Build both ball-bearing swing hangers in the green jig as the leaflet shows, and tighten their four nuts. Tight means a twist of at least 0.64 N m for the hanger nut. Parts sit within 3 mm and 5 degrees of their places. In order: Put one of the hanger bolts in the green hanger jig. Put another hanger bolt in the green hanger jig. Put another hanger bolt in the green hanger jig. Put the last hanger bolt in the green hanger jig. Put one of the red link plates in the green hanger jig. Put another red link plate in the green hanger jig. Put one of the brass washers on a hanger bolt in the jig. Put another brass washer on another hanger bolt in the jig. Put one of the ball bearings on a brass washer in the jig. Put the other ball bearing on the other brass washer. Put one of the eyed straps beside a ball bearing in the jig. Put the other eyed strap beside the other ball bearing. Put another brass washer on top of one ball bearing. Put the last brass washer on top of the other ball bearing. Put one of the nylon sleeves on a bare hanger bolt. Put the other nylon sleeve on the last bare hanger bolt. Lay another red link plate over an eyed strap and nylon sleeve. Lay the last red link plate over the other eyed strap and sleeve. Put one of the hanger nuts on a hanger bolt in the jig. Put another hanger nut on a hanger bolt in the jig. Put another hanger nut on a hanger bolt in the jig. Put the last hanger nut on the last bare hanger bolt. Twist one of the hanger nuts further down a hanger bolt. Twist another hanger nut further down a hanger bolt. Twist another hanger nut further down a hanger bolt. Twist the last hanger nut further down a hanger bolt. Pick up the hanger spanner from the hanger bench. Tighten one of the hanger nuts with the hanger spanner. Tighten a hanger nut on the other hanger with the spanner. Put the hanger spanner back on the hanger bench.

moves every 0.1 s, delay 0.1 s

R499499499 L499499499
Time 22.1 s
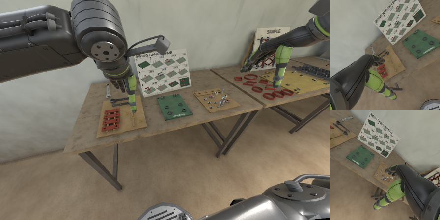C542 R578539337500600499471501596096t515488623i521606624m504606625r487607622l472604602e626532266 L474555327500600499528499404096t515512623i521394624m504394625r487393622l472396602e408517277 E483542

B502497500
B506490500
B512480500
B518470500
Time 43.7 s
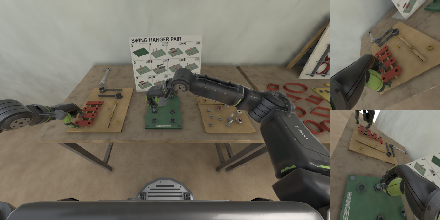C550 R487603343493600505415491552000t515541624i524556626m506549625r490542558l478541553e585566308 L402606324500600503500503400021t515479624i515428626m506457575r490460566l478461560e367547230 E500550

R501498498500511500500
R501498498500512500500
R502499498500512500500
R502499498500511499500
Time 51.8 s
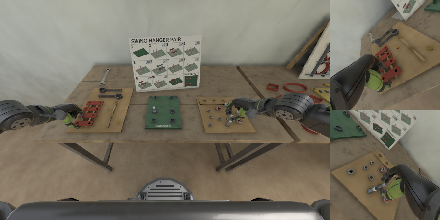C550 R581606331499600506474494596021t515529624i524565625m506565625r490540566l479539559e635553244 L402607324500600503500503400021t515479624i515428626m506457575r490460566l478461560e367547230 E500550

Rt500505500i500495500m500496500
hold
Rt500505500i500495500m500496500
Rt500505500i500495500m500496500
Rt500504500i500495500m500496500
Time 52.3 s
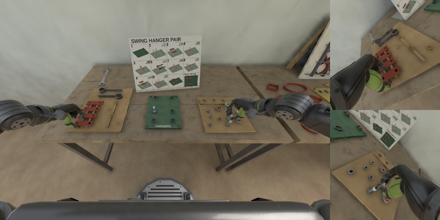C550 R581606331499600506474494596011t515534624i524559626m506561625r490540566l479539559e635553244 L402607324500600503500503400021t515479624i515428626m506457575r490460566l478461560e367547230 E500550

Rt500504500i500495500m500496500
Rt500505500i500494500m500496500
Ri500494500m500495500
Rt500501500i500499500m500499500
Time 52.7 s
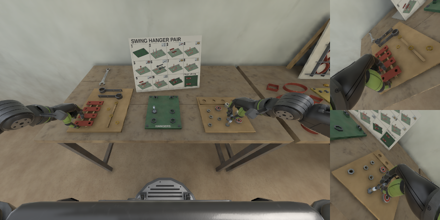C550 R581606331499600506474494596003t515538625i524554626m506557625r490540566l479539559e635553244 L402607324500600503500503400021t515479624i515428626m506457575r490460566l478461560e367547230 E500550

Rt500505498i499498499m500498499r500500498
Rt501509497i499498498m499497498r500500497l500500497
Rl501500497
Rt501509497i499496498m500494497r500500497
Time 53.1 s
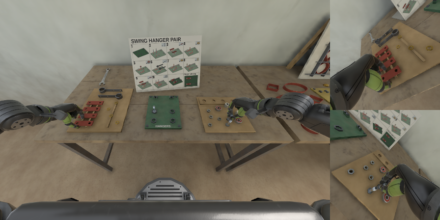C550 R581606331499600506474494596000t515539624i524552625m506557625r490540564l479539558e635553244 L402607324500600503500503400021t515479624i515428626m506457575r490460566l478461560e367547230 E500550

Rt500506498i499497499m500495498r500500497l501501498
Rl500500498
Rr500500497l500500498
Rm500495498r500500497l500500498
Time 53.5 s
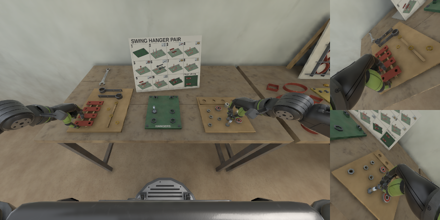C550 R581606331499600506474494596000t516540624i523551625m506557625r490540561l479540554e635553244 L402607324500600503500503400021t515479624i515428626m506457575r490460566l478461560e367547230 E500550

hold
R499500501
Ri500498500r500501499l500501499
hold
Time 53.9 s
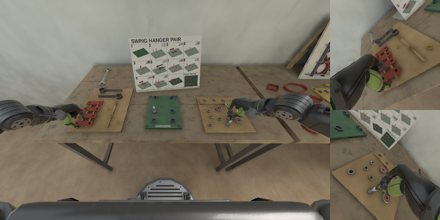C550 R581606331499600506474494596000t516540624i523551625m506556625r490540559l479540553e635553244 L402607324500600503500503400021t515479624i515428626m506457575r490460566l478461560e367547230 E500550

hold
R500482500t499507498r500501499
R498465500499501500500
R488461499
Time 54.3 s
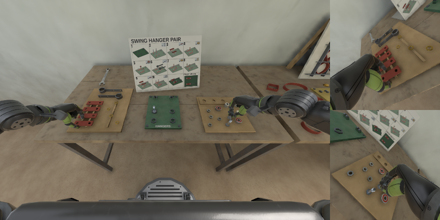C550 R580597331499600506475494597000t515540624i524551625m506557625r490542558l478541552e635552244 L402607324500600503500503400021t515479624i515428626m506457575r490460566l478461560e367547230 E500550

R475466499500502500500t499508497m500494497r499501499l500501499
R461477499501503499500
R451488499500504499500r500501498e489508548
R446493499500504499500
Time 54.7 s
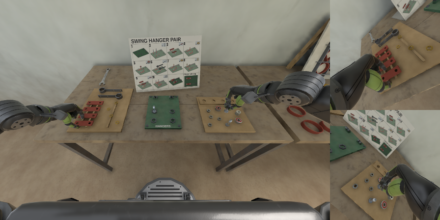C550 R565588330500600506478494597000t515540624i524551625m507556625r490542557l478542552e632555259 L402606324500600503500503400021t515479624i515428626m506457575r490460566l478461560e367547230 E500550

R447494499501504499500
R447496498501505499500
R447497498501505499500
R447498498500504500500e454500556
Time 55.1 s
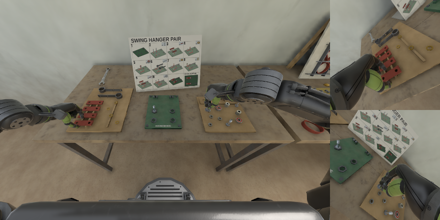C550 R539586329502600507486493599000t514541624i524551626m507556625r490543556l478542551e618557285 L402606324499600503500503400021t515479624i515428626m506457575r490460566l478461560e367547230 E500550

R447498498500504500500e449496551
R447500498501504499500t501507498i498496498m499496499e446495546
R447501497501504499500e445484539
R447502497501504500500e444472531 Le500498499
